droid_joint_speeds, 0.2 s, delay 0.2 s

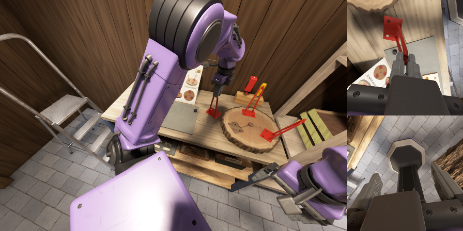R joints 139 27 65 119 104 87 -129, 357 -44 277, 0 0 -100, 0 -100 0, 94. L joints 154 -3 -18 91 31 -71 -80, 534 353 289, 6 2 -100, -98 -19 -7, 9. Torso joints 792. Base. Head 58 49. Camera 92 67 665, 35 56 -75, 85 -53 0

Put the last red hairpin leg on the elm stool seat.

[0.00, 0.01, 0.00, 0.00, 0.00, 0.00, -0.01, 0.00, -0.26, -0.10, 0.36, -0.43, -0.10, -0.13, -0.27, 1.00, -0.001, 0.000, 0.000, 0.00, 0.00, 0.00]
